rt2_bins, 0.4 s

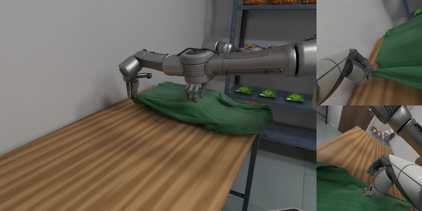R 556 116 124, 1 4 -100, 8 100 4, 50, tips 13 18 134, 25 84 136, 7 84 136, -11 85 132. L 892 157 79, 15 -17 -97, -64 73 -22, 0, tips 18 -46 133, 25 -62 135, 6 -62 135, -11 -57 131. Base. Camera 119 1051 475, 53 -76 -36, -82 -57 0

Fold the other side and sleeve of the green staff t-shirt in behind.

0 129 141 108 127 129 137 138 128 129 128 128 127 128 128 126 128 128 126 128 128 128 128 128 128 128 254 128 128 128 128 128 128 128 128 128 128 128 128 128 128 128
